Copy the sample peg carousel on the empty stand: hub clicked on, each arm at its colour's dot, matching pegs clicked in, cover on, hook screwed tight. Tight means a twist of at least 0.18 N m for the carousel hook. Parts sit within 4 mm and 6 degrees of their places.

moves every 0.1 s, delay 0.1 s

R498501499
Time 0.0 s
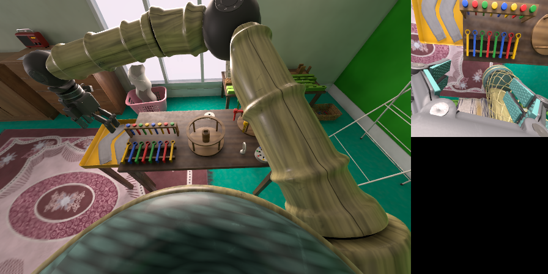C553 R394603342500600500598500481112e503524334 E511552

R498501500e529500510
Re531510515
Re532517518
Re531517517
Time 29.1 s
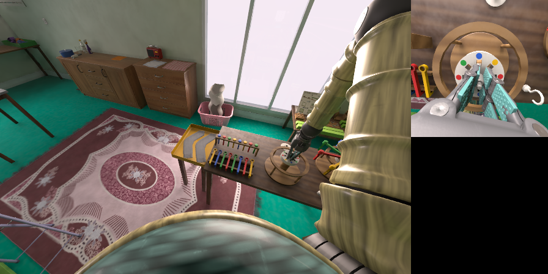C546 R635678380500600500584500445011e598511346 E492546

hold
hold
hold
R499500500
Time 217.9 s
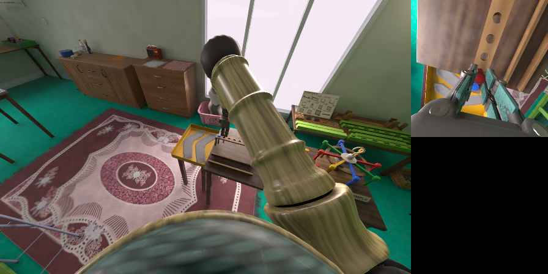C546 R536680434500600500466500406020e510535358 E492546

R502446499e504458482
R507447495e502460480
R514451489e504461479
R527464481e512465483
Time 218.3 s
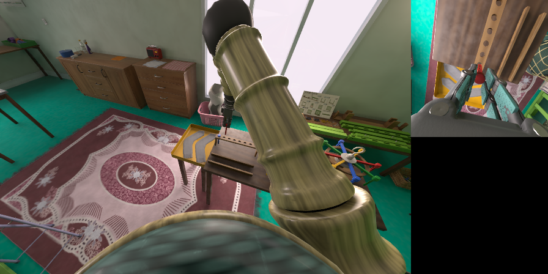C546 R538656432500600501466500406020e512517350 E492546

R540479473e520469487
R547493469e527474492
R548499468499500499500e530478494
R547501468e530481494
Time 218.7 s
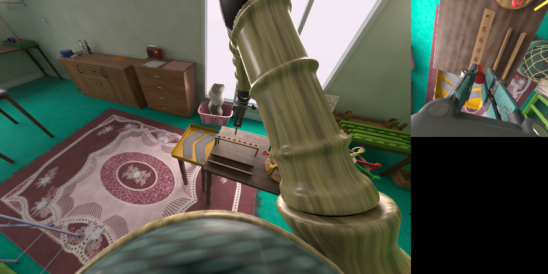C546 R555648420499600500466500406020e520504345 E492546

R546500468e531482494
R546501467e533483494
R547501468e534484493
R547501468e535486492
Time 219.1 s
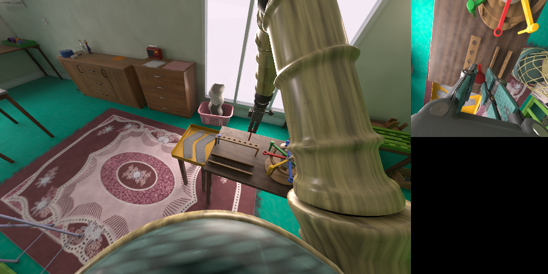C546 R575648406500600500466500406020e535497343 E492546

R546501468e535487492
R542506470
R535512476
R521517485
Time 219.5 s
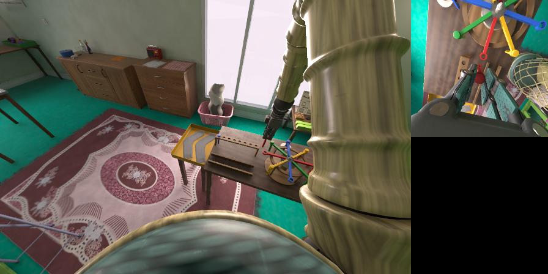C546 R594650393499600500466500406020e552492341 E492546

R508517495
R500512500
R498506500
hold
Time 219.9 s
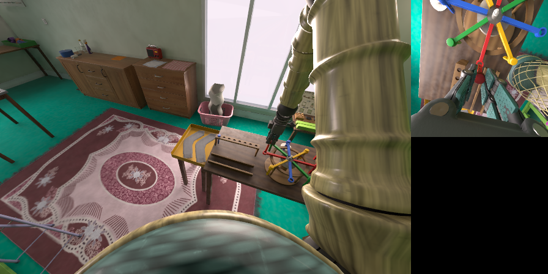C546 R598655391500600500466500406020e558495343 E492546

R500502499
hold
hold
hold
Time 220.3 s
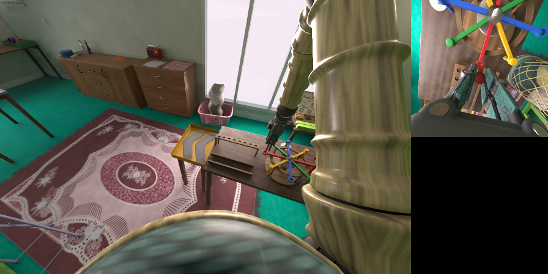C546 R598656390500600500466500406020e559495343 E492546

hold
R500502500500502500500
R500504500501503500500
R500506500
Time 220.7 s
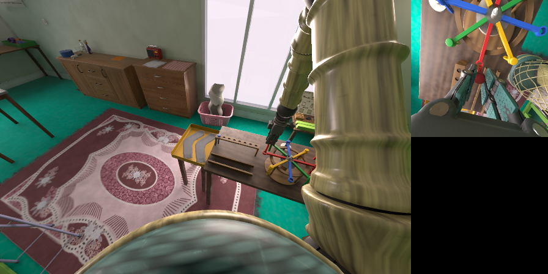C546 R598656391500600500464500407020e558495344 E492546

R499508500
R499513500
R499518500
R500524501
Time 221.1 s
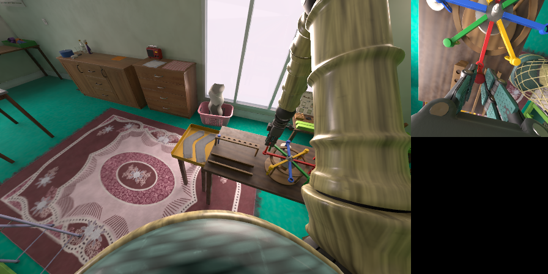C546 R598661391500600500463500407020e560498345 E492546

R500529500
R500530500
R500527499
R500521499
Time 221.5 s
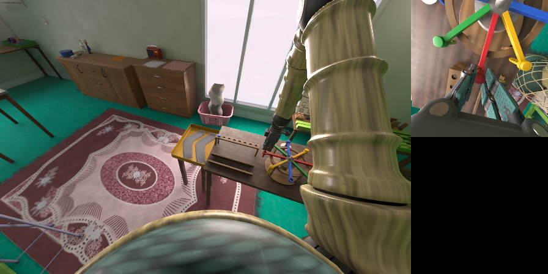C546 R598673391500600500463500407020e564506351 E492546

R500516499
R501511500
R501509499
R501509499
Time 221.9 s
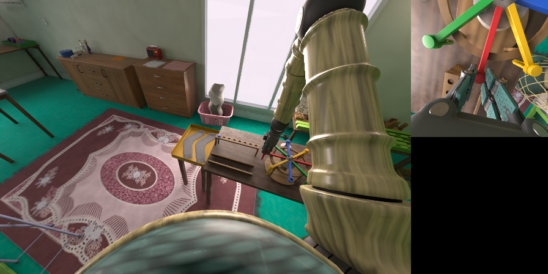C546 R599678391500600500463500407020e567511354 E492546

R502510499
R502510499
R503513498
R503512498
